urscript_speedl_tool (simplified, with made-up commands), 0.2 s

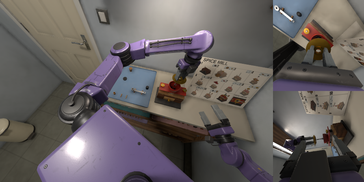R 395 483 174, -14 0 99, 0 100 0, 94. L 262 419 361, -1 100 0, 97 1 23, 31. Base. Head 40 58. Camera 662, 0 85 53, 100 0 0

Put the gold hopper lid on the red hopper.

right: speedl(in_tool([0.000, 0.000, 0.000, 0.00, 0.00, 0.00]), a=5)
right: rq_move(0)
left: speedl(in_tool([0.005, -0.002, 0.021, -0.04, -0.01, 0.00]), a=5)
left: rq_move(254)
set_base([0.000, 0.000, 0.00])
set_head([0.00, 0.00])
